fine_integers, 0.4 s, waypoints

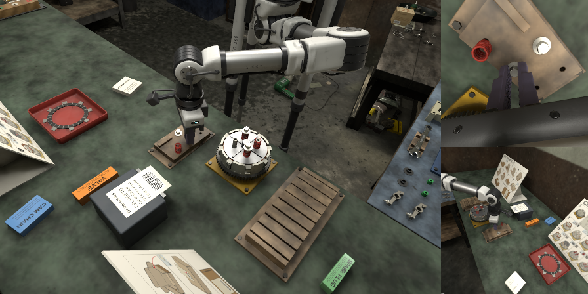R 698 -89 37, 0 0 -100, -77 -63 0, 11. Base. Camera 1192 152 610, -64 -20 -74, -36 93 7
69845,-8850,3721,28333,-13452,7,1082,0,0,0

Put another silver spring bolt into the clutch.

69731,-7279,10772,29730,-9995,39,38,-20,11,0
